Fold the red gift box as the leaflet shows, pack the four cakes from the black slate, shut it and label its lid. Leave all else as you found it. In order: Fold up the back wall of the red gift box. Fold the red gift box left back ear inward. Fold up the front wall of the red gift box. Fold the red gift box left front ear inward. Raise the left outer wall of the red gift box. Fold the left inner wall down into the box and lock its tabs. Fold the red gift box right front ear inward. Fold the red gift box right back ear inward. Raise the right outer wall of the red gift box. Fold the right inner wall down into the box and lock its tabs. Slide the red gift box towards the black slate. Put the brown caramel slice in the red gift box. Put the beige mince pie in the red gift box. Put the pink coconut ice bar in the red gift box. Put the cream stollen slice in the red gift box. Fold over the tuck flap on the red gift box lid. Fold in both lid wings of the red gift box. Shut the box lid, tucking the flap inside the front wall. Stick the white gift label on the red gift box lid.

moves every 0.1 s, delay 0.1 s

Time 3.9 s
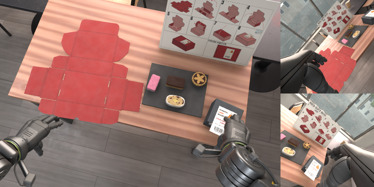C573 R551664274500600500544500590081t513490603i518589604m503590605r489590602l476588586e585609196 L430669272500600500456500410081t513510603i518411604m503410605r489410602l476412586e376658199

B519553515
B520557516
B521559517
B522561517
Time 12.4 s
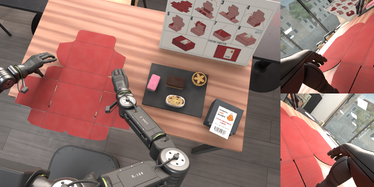C573 R472746338490593535474463589081t514488603i518589604m503590605r489590602l476588586e521679247 L393746358526593527436537433081t513512603i518411604m503410605r489410602l476412586e316705277

R471481481498503500500 L495472511498498496500
R457486471496504499500t498501500 L495474514496497492500t499498501
R445494463495504499500t497502501 L495480518492495486500
R439499459494504499500e485520508 L495487523489492481500
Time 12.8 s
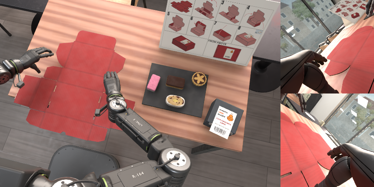C573 R460741330492594532477466591081t515488603i518589604m503590605r489590602l476588586e521680247 L391738362532592524441539429081t513512603i518411604m503410605r489410602l476412586e314702280

R436501457494505499500e479526511 L496492526486491476500e504495516
R435502456493505499500t499501500 L497496528485490474500t500499500
R435502456493505498500 L497497529484489473500
R438503458493505498500 L496498529484488472500
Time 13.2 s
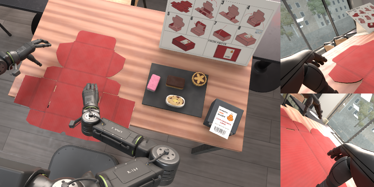C573 R439742316495596526482474595081t513489603i518589604m503590605r489590602l476588586e513690251 L391736371555583513460539417081t513510603i518411604m503410605r489410602l476412586e315700286

R449507465495504499500 L496498528484488472500
R462512473497503499500 L496498528484488472500
R478516483500502499500e479517501 L497499528484488472500
R490516491503501498500 L498499528484489472500
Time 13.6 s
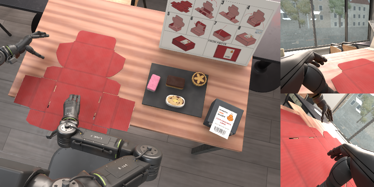C573 R424745307497598522486478597081t513489603i518589604m503590605r489590602l476588586e502700252 L390735381577564508484531406081t513510603i518411604m503410605r489410602l476412586e323703289

R496513495506500497500 L499500527484489472500
R499510496509500495500e492511488 L499499527484489472500
R499507496511500494500e490514481 L499500526484488473500
R499506496512501494500e488516476 L499500526484488473500
